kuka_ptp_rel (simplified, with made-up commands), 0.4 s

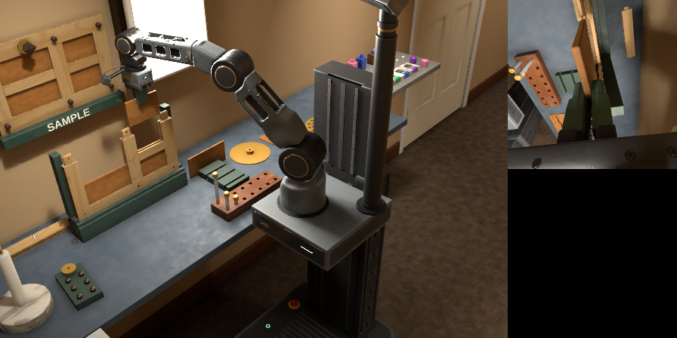R joints 69 35 54 0 91 -70, 253 -508 1201, 0 -1 -100, 1 -100 1, 5. Torso joints 542. Base. Camera 1062 884 1964, -56 -61 -56, -71 70 -5

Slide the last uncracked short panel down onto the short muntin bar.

PTP_REL {A1 -0.01, A2 -0.37, A3 5.22, A4 0.00, A5 -4.86, A6 0.03}
GRIP(0.0)
